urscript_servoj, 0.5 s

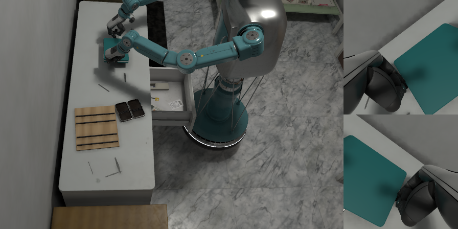R joints 79 7 -63 48 49 -66 42, 683 -71 231, -17 16 -97, 98 -2 -18, 0, tips 21 44 80, 16 53 126, 6 44 75. L joints 80 12 -65 50 53 -66 38, 685 104 233, -18 -16 -97, -98 0 18, 0, tips 21 -44 80, 18 -46 124, 6 -44 74. Torso joints 255. Base. Camera 661 1360 1598, -14 -56 -82, -99 7 13
servoj([1.3840, 0.1307, -1.1081, 0.8340, 0.8547, -1.1584, 0.7260]) # right
rq_move(255) # right
set_thumb([0.021, 0.044, 0.080]) # right
set_index([0.016, 0.053, 0.126]) # right
set_middle([0.006, 0.044, 0.075]) # right
servoj([1.3892, 0.2151, -1.1261, 0.8757, 0.9243, -1.1454, 0.6626]) # left
rq_move(255) # left
set_thumb([0.021, -0.044, 0.080]) # left
set_index([0.018, -0.046, 0.124]) # left
set_middle([0.006, -0.044, 0.074]) # left
set_torso([0.255])
set_base([0.000, 0.000, 0.0000])

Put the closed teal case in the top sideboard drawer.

servoj([1.2981, 0.2440, -1.1293, 1.3008, 0.7651, -1.3479, 1.0044]) # right
set_thumb([0.021, 0.045, 0.081]) # right
set_index([0.017, 0.049, 0.125]) # right
servoj([1.2816, 0.4819, -1.1078, 1.4153, 0.8842, -1.2948, 0.8782]) # left
set_thumb([0.021, -0.045, 0.080]) # left
set_index([0.017, -0.049, 0.125]) # left
set_middle([0.006, -0.043, 0.075]) # left
